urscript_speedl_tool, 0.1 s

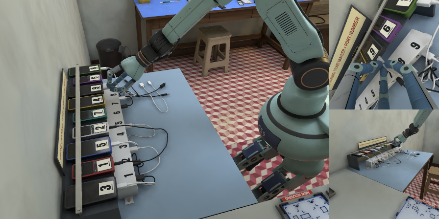R -201 557 763, -76 63 -16, 59 77 23, 4, tips 0 -13 144, 8 5 147, -7 3 146. Base. Camera 672, 0 66 75, 100 0 0

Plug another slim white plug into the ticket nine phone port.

speedl(in_tool([0.000, 0.000, 0.000, 0.00, 0.00, 0.00]), a=5)
rq_move(200)
set_thumb([0.000, -0.010, -0.001])
set_index([0.034, 0.022, -0.011])
set_middle([-0.034, 0.023, -0.006])
set_base([0.000, 0.000, 0.00])
